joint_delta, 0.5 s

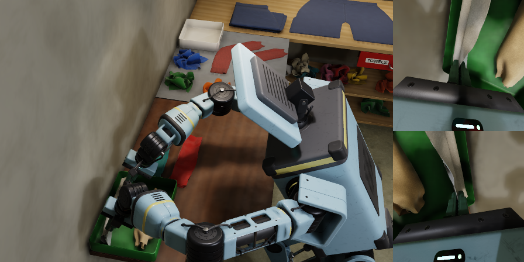R joints 126 -7 -104 54 -102 67 -24, 676 69 76, 46 3 -89, 89 0 46, 3. L joints 132 43 -110 86 -101 58 -42, 674 283 76, 45 -2 -89, -89 -1 -45, 3. Torso joints 351. Base. Camera 231 1203 1387, 13 -73 -67, -98 -20 3

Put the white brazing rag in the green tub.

R494519505555519525524498 L497519496541516531509498 B500500500
